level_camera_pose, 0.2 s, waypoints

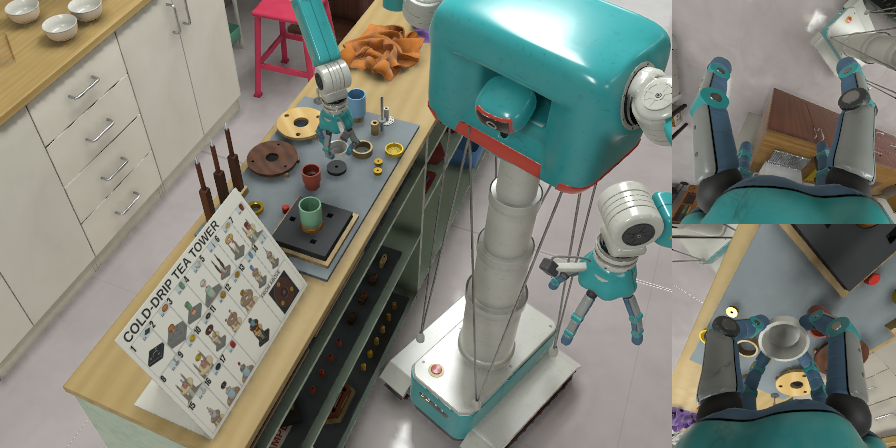R -51 1167 1347, 1 100 0, -87 0 50, 48, tips 0 -30 123, 31 0 123, 0 31 123, -31 0 123. L 356 905 642, 0 100 0, -69 0 73, 126, tips 0 73 123, 73 0 123, 0 -73 123, -73 0 123. Base. Camera 2118, -4 73 68, 100 5 0
R487792587501600500413500550048t500500500i500500500m500500500r500500500 L589726410500600500431500573126t500500500i500500500m500500500r500500500 B500500500

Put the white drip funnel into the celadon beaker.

R482791575500600500413500550033t500517494i475500490m500476490r524500490
